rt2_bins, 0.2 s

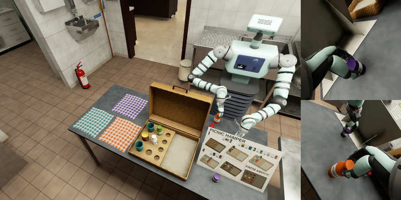R 387 -97 898, 0 -1 -100, 97 26 0, 29, tips 13 17 105, 18 58 106, 3 58 106. L 574 47 844, 0 0 -100, -96 28 0, 33, tips 12 -14 105, 18 -60 106, 3 -61 106. Base. Camera 1393 -207 1944, -63 -33 -70, -43 90 -5

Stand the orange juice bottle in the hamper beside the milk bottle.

0 128 128 128 128 128 128 221 130 147 121 127 116 123 128 123 126 128 128 128 128 128 128 205 130 111 122 128 136 125 128 135 125 128 128 128
